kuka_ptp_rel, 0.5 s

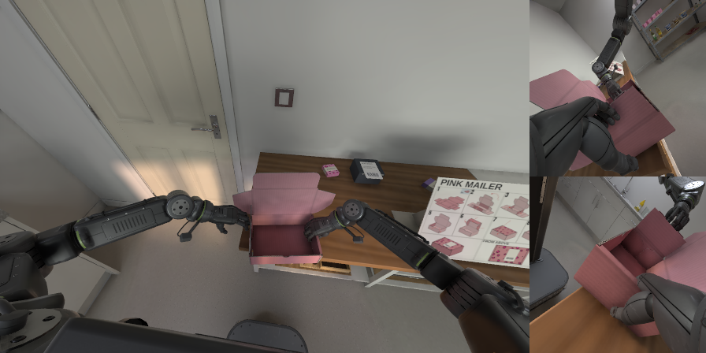R joints 38 40 -61 82 91 -63 -77, 450 -145 880, 1 2 -100, -17 99 1, 6, tips 13 42 103, 18 59 105, 3 60 105, -10 60 102, -23 71 92. L joints 34 64 -61 118 92 -39 -43, 391 142 995, 5 -21 -98, -24 95 -22, 60, tips 12 -3 104, 18 -75 105, 3 -75 105, -11 -76 102, -24 -78 91. Torso joints 868. Base. Head 7 46. Camera 130 12 1539, 68 9 -72, 13 -99 0

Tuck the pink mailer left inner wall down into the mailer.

R: PTP_REL {A1 0.01, A2 -0.01, A3 0.01, A4 -0.05, A5 0.03, A6 -0.01, A7 -0.04}
R: GRIP(0.0)
L: PTP_REL {A1 6.27, A2 -14.33, A3 -5.72, A4 -4.42, A5 -18.16, A6 -10.55, A7 15.35}
L: GRIP(60.2)
L: SET_middle({middle_x -0.1, middle_y -0.2, middle_z 1.0})
